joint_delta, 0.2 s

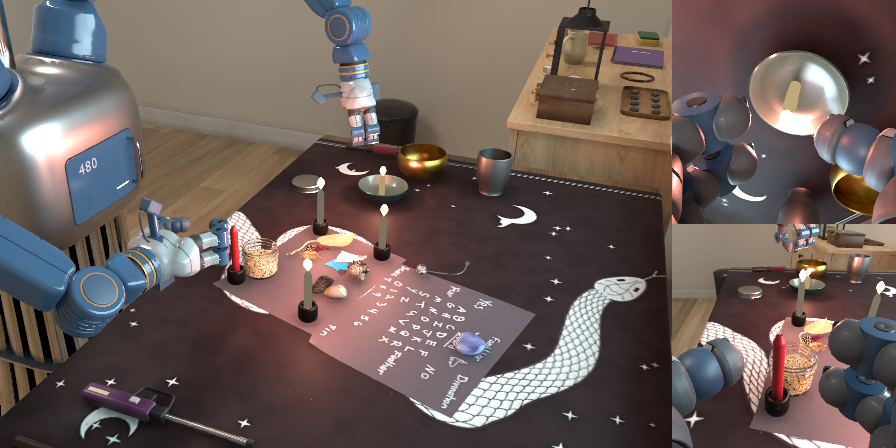R joints 61 86 45 75 12 67 -40, 480 -165 140, 12 99 -1, 99 -12 0, 40, tips 0 -32 108, 15 31 109, -15 30 110. L joints 36 55 25 83 -49 37 -48, 567 315 132, 20 -12 -97, -48 85 -20, 30, tips 0 27 108, 15 -25 109, -15 -26 110. Torso joints 233. Camera 987 -933 640, -31 82 -48, 93 36 2

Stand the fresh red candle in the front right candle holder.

done
